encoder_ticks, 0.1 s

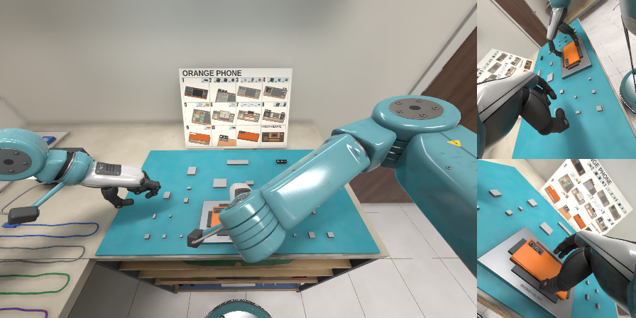R joints 101 9 -104 131 50 -100 121, 365 -2 57, 2 -1 -100, 100 2 2, 65, tips 15 7 124, 21 87 126, 4 86 126. L joints 124 82 -120 132 101 -48 -21, 382 246 95, 0 0 -100, -43 90 0, 14, tips 17 -27 106, 18 -67 108, 6 -43 74. Torso joints 260. Base. Head 0 46. Camera 168 0 466, 70 0 -72, 0 -100 0
3192,2154,870,3544,2617,908,3430,65,15,7,124,21,87,126,4,86,126,3458,2981,683,3545,3199,1499,1808,14,17,-27,106,18,-67,108,6,-43,74,260,0,0,2048,2048,2570

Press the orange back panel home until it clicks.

3195,2155,876,3545,2622,905,3428,65,16,6,124,21,86,126,4,86,126,3459,2981,683,3545,3199,1499,1808,14,17,-27,106,18,-67,108,6,-43,75,260,0,0,2048,2048,2569
